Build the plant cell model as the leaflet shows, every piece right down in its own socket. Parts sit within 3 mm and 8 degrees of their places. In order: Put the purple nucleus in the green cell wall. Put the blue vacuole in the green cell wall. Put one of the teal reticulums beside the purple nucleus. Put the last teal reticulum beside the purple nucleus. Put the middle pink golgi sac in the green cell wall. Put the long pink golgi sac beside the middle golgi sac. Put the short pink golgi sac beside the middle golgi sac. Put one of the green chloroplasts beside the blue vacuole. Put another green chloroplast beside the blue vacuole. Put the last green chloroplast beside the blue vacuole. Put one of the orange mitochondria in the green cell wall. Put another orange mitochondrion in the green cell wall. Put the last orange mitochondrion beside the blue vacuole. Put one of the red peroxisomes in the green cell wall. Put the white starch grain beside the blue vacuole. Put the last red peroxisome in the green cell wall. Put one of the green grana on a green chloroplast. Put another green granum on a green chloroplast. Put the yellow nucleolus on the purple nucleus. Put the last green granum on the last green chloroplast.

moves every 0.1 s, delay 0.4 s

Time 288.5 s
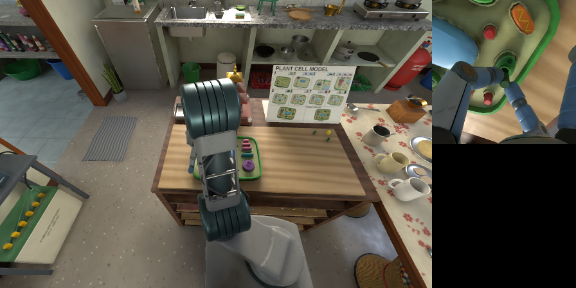C552 R484661368499600500405499531008t500486658i616500645m500514658r385500646e498551313

R500505500
R500505500
R500504500
R500502500
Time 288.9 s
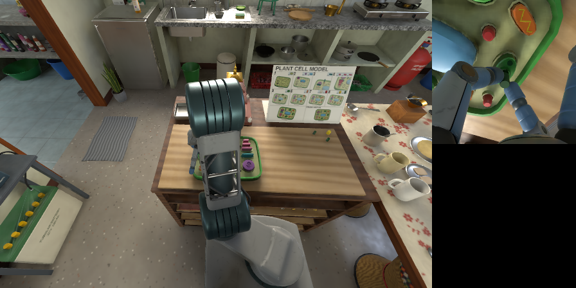C552 R485663368494600502405494531008t500486658i616500645m500514658r384500645e500550313

hold
hold
Rt500502499m500497499
Rt500499500m500499500
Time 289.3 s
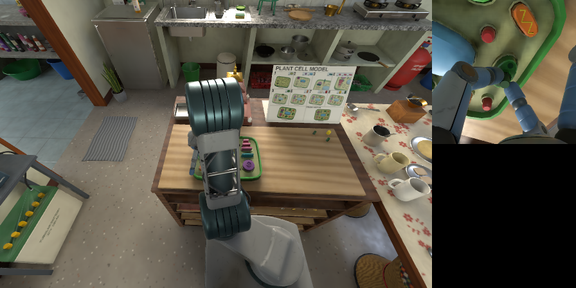C552 R485665368494600502405494531008t500486658i616500645m500514658r384500645e500551315

Rt500498500m500502500
Rt500496500m500504500
R500498500t500490499i502500498m500511499r498500498
R500496500t500486499i505500496m500515499r495500496
R502489500t500489500i506500495m500512499r494500495
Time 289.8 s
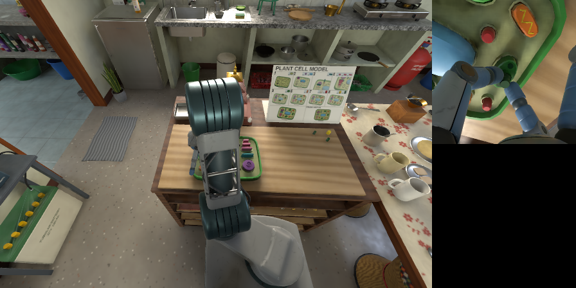C552 R485665368494600502405494531010t500485658i616500645m500514658r384500645e500551315

R507484502500501500500i505500495r495500495
R525486506500503500500e509497495
R543492511499504500500i502500498r498500498
R555496515499505500500
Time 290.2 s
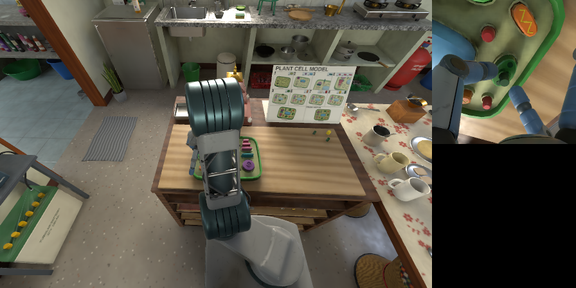C552 R485664368494600502405494531032t500474657i619500643m500525658r381500643e500551314

R560499516499506499500i501500499r499500499
R561500516499506499500
R560500516500506499500
R561500516500507499500
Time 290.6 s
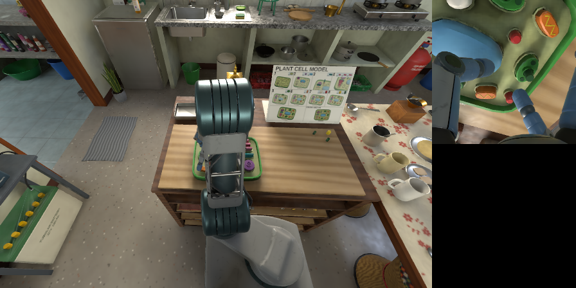C552 R497659371494600502406494535040t500471658i623500639m500530657r377500639e504549313

R561500515499507499500
R561500516499506499500
R560500516500506499500
R560500516500506499500e529510518
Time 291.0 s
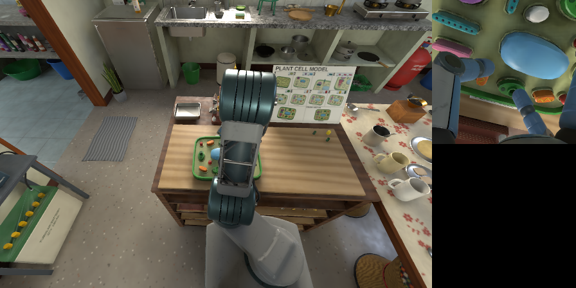C552 R523659378495600502410495543040t500471658i624500639m500530657r376500639e515550319

R560500516500506499500
R560500515500506499500
R561500515500507499500
R561500516500506499500
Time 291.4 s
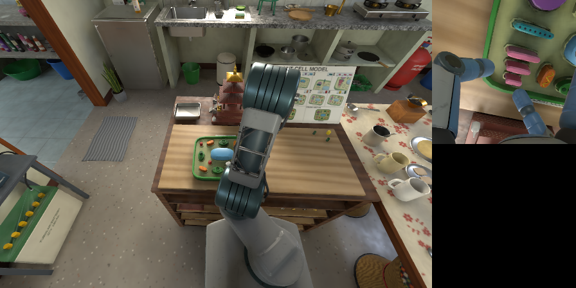C552 R549659384496600501414496551040t500471658i624500639m500530657r376500639e528552327

R560500516500506499500
R560500516500506499500
R560500516500506499500
R560500516500506499500
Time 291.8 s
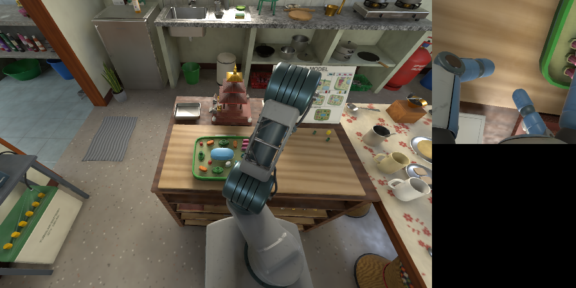C552 R575658390497600501419497559040t500471658i624500639m500530657r376500639e542557335

R560500516501506498500
R561500515501506498500
R559501515501506499500
R553503514501506499500e540533512
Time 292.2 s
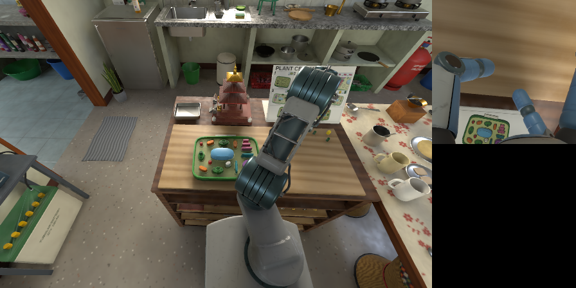C552 R600658396498600500425499566040t500471658i624500639m500530657r376500639e560564343

R544506512500505499500
R526512508
R511516503
R502511501
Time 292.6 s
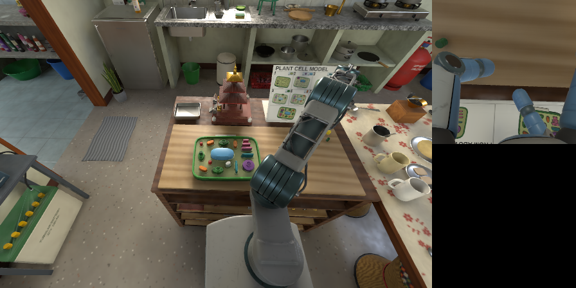C552 R626659402499600500431500572040t500471658i624500639m500530657r376500639e578575348

hold
hold
hold
R499507501t500505500m500496500
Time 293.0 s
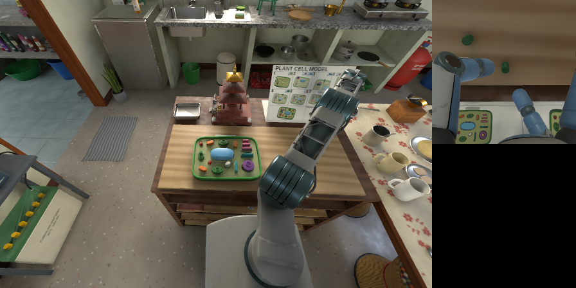C552 R635664405499600499433500574040t500471658i624500639m500530657r376500639e589586352

R498515502
R498521502t500505500m500496500
R499520501t500506500m500495500
R500515500t500505500
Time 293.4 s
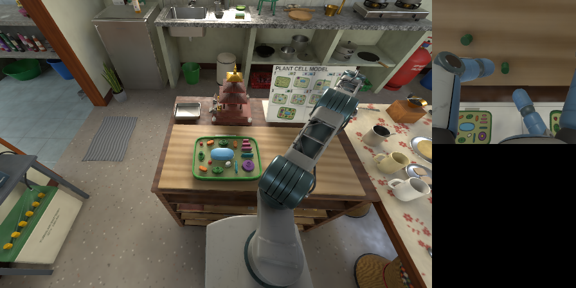C552 R636664405500600500433500574040t500471658i624500639m500530657r376500639e589586352

R501509500t500506500m500495500
R500504500t500506500m500495500
R500502500t500506500m500495500
Rt500506500m500495500
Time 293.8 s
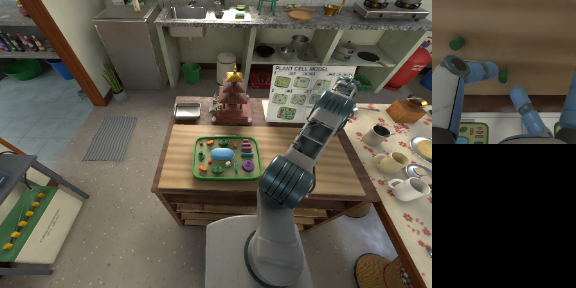C552 R635672405500600499433500574028t500478658i624500639m500525657r376500639e589589353

Rt500506500m500495500
Rt500506500m500495500
Rt500502499m500499499
Rt500503497i499500501m500495497r501500501
